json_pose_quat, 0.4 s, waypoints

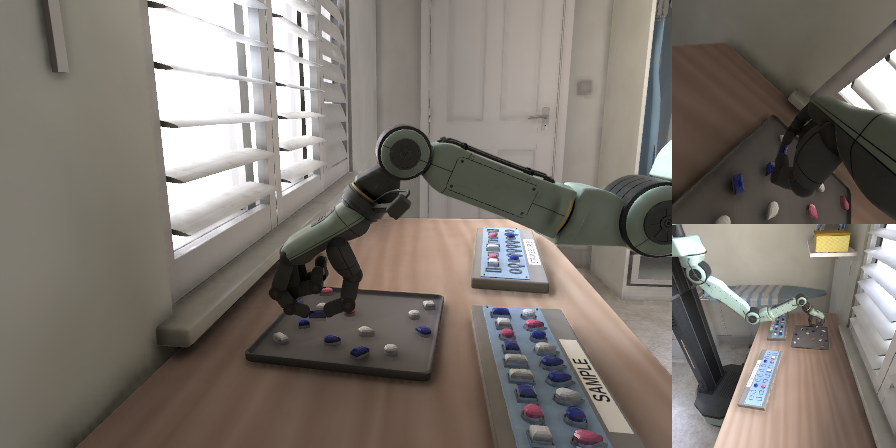R 773 216 49, 1 0 -100, 97 26 1, 8, tips 22 35 130, 24 73 131, 8 53 80, -13 50 71. Base. Camera 534 831 333, 31 -93 -22, -95 -31 -3
{"arm": {"position": [0.773, 0.216, 0.049], "rotation": [0.003, 0.609, 0.793, 0.004], "gripper": 0.008, "thumb": [0.022, 0.035, 0.130], "index": [0.024, 0.073, 0.131], "middle": [0.008, 0.053, 0.080], "ring": [-0.013, 0.050, 0.071]}, "base": [0.000, 0.000, 0.000]}

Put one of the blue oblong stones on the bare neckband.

{"arm": {"position": [0.687, 0.093, 0.052], "rotation": [0.001, 0.649, 0.761, -0.002], "gripper": 0.000, "thumb": [0.022, 0.039, 0.128], "index": [0.025, 0.068, 0.129]}}
